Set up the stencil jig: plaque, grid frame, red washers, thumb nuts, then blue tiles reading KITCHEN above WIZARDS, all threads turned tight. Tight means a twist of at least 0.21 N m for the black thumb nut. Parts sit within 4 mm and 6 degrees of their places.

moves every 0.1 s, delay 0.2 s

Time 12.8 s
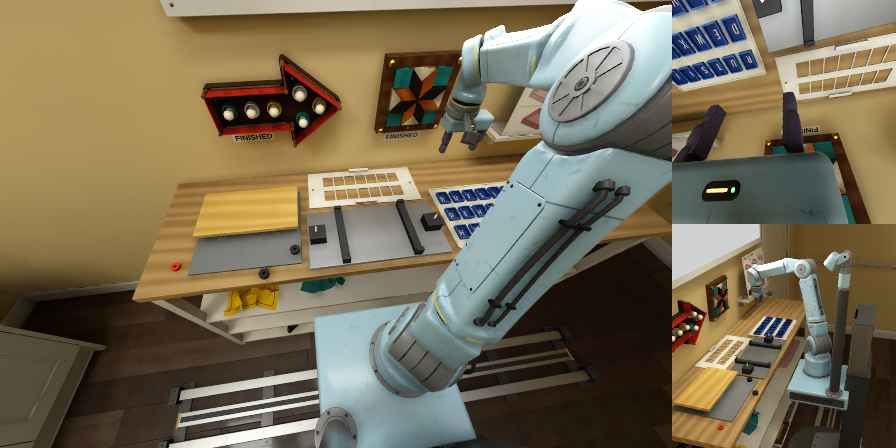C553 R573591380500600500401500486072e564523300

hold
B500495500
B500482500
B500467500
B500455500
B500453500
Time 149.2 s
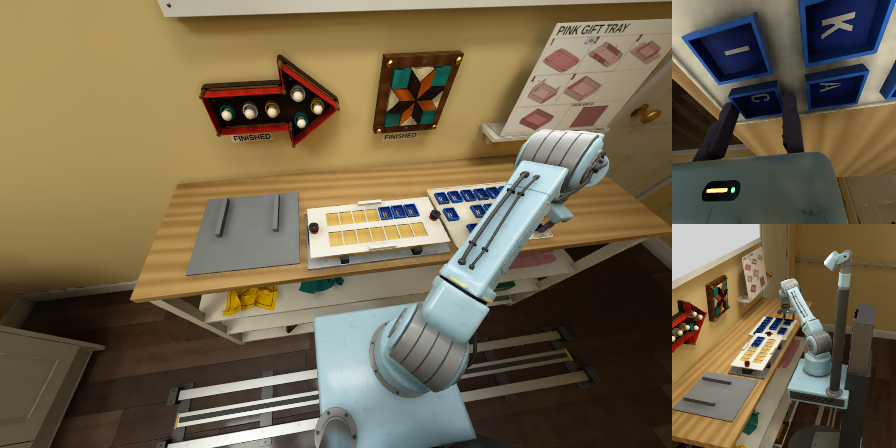C553 R666652372500600500486500599050e601566336

R499486500500500500496
R494475500
R474473501
R453479501
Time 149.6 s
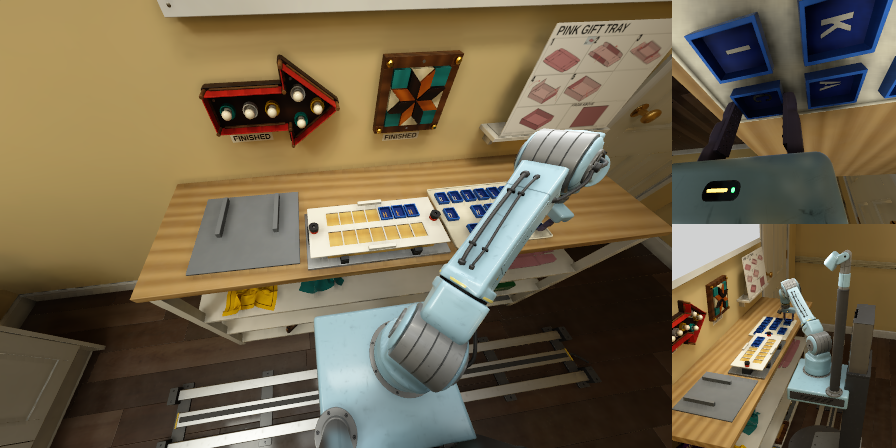C553 R666649372500600500486500599050e601565335

R439485501
R436489500500500500500
R435491500
R436491500
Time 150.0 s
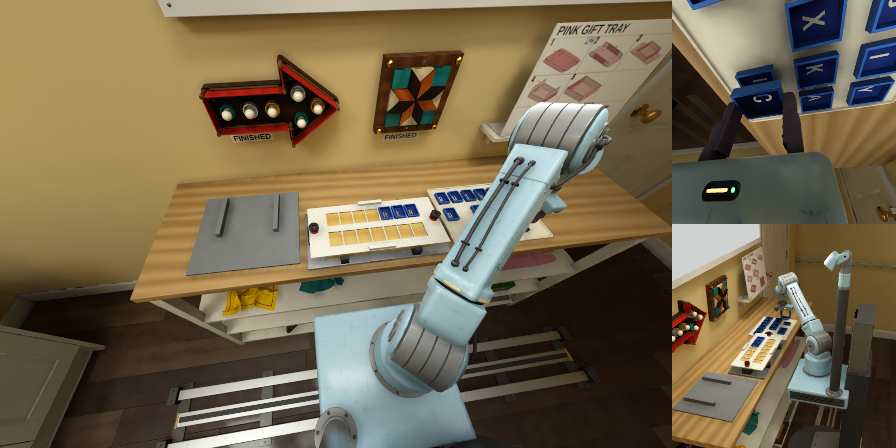C553 R649640372500600500486500599049e587551334

R436491501
R436492501
R436492501
R435492500
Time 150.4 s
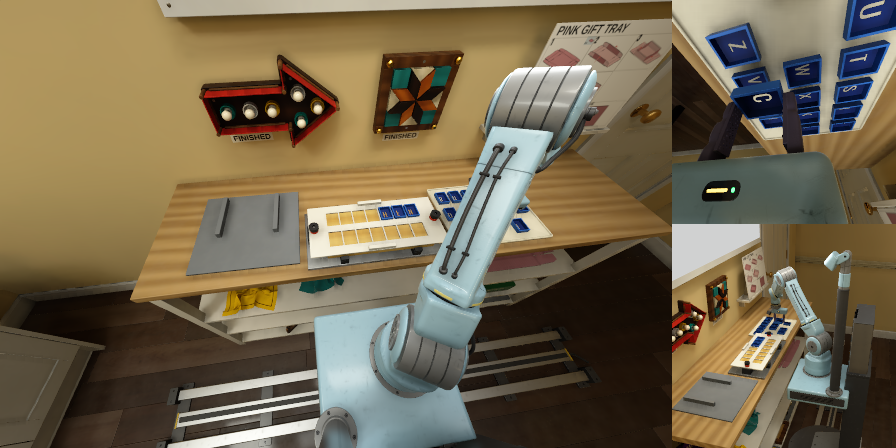C553 R621636372501600501486500599049e569539329

R435494500
R435496501
R435497501
R437498500
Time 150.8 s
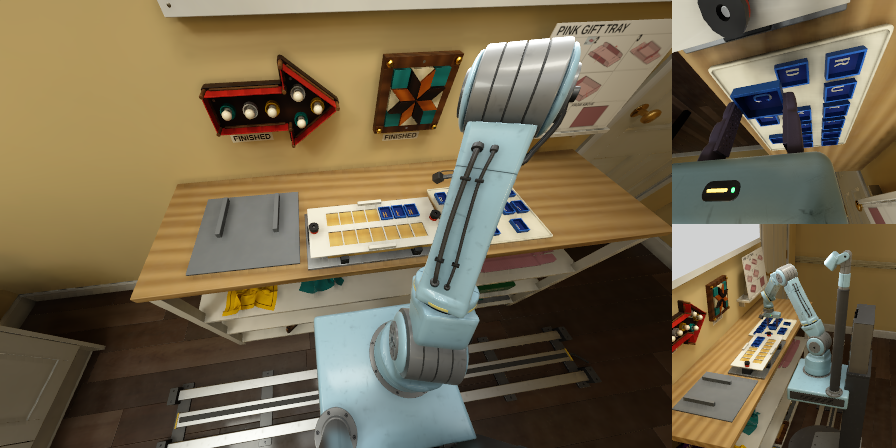C553 R593633372501600500486500599049e553531322

R436499500
R435500501
R435500501
R438501501
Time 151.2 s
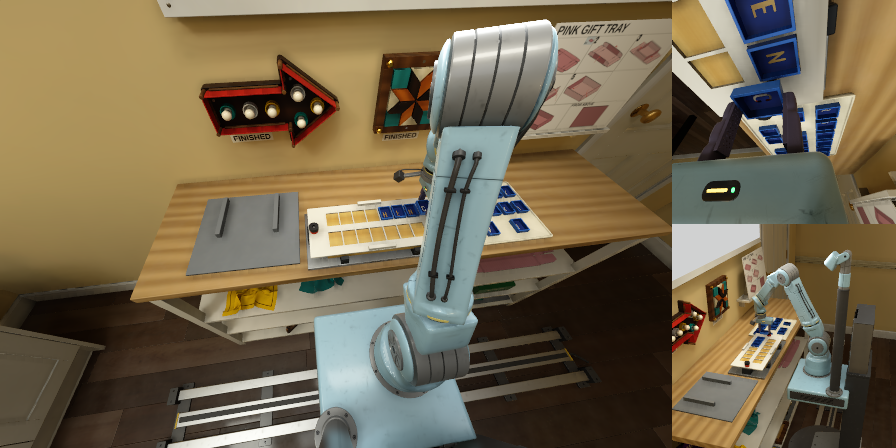C553 R565632372501600500486500599049e540527316

R441503501
R451507500
R470513500
R488517500
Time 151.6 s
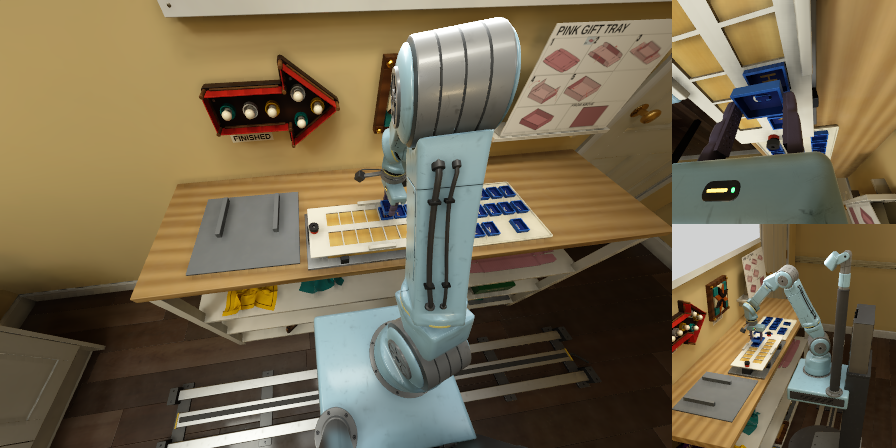C553 R536633372501600500486500599049e526527312

R498512501
R500505500
hold
hold
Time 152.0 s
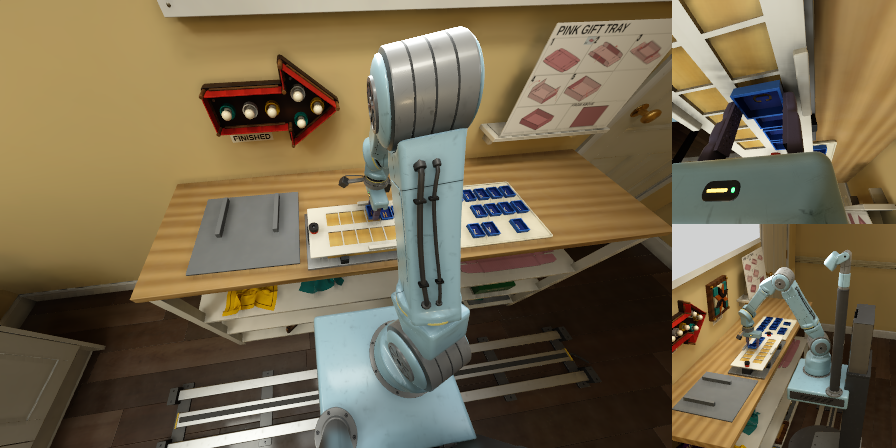C553 R530638372500600500486500599049e524529315

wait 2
R500501500
R500503499
R500504499
R500504500
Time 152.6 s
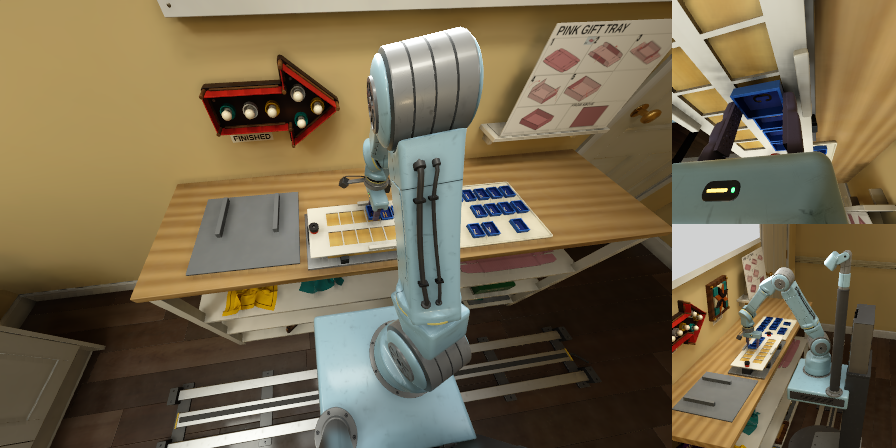C553 R530639372500600500486500599049e524529315

R500504500
R500504500
R500503500
hold
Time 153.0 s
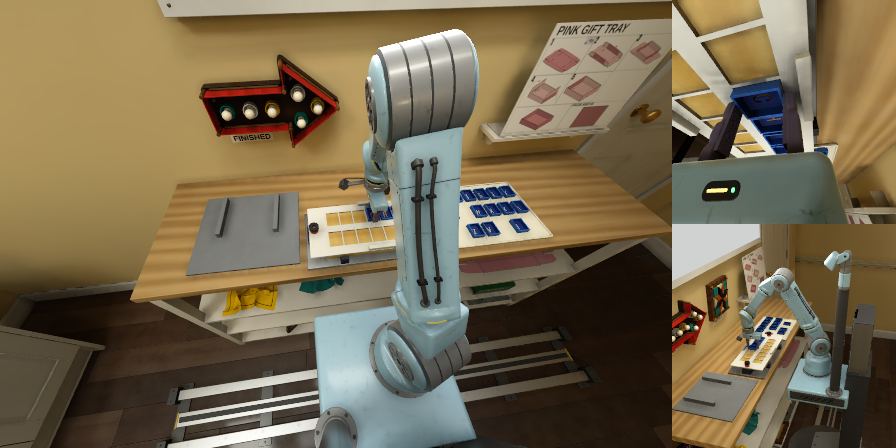C553 R530641372500600500486500599049e524530317

hold
hold
R500500500500500500510
R500500500500500500504
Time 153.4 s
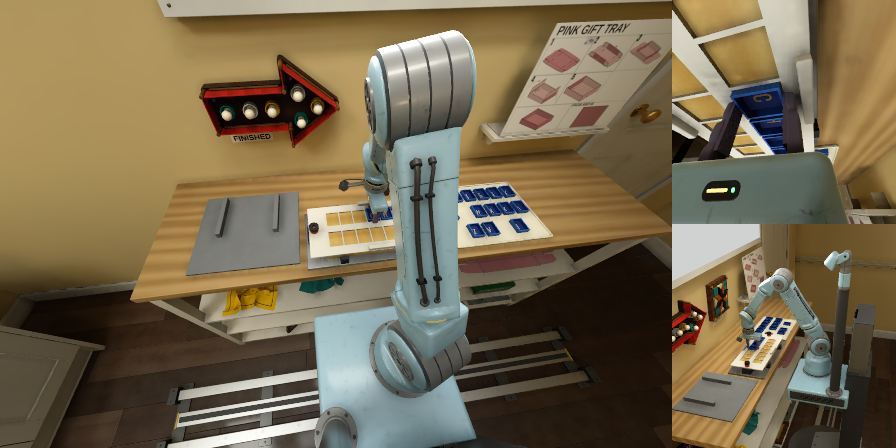C553 R530641372500600500486500599049e524530317

hold
hold
R500493501
R500480501
